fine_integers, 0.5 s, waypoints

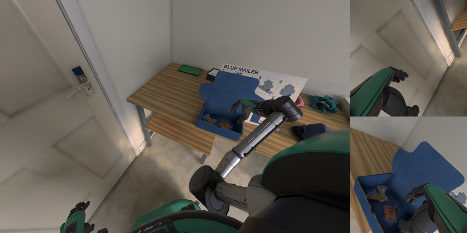R 374 -457 921, 16 -4 -99, 95 -27 17, 44, tips 15 17 124, 23 76 125, 7 77 126, -10 40 66, -22 39 59. L 254 292 646, 17 5 -98, -95 -26 -18, 77, tips 15 -13 124, 21 -106 124, 4 -106 126, -13 -107 121, -21 -38 54. Base. Head -20 42. Camera 118 -29 1328, 63 -25 -74, -34 -94 3
37436,-45686,92105,23951,18174,1633,4372,1506,1742,12435,2342,7568,12531,652,7659,12552,-988,4045,6607,-2164,3919,5921,25423,29230,64583,-23760,18210,-1609,7730,1495,-1348,12449,2120,-10597,12412,368,-10559,12554,-1251,-10674,12147,-2056,-3794,5422,0,0,0,-3518,7416

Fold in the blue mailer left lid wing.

38159,-44658,92189,23799,18387,1649,4396,1491,1768,12443,2340,7573,12528,601,7725,12547,-991,4051,6612,-2145,3916,5929,25406,29248,64580,-23761,18211,-1619,7750,1504,-1431,12450,2046,-10600,12438,301,-10552,12522,-1235,-10634,12214,-2050,-3793,5417,214,-211,-224,-3513,7415
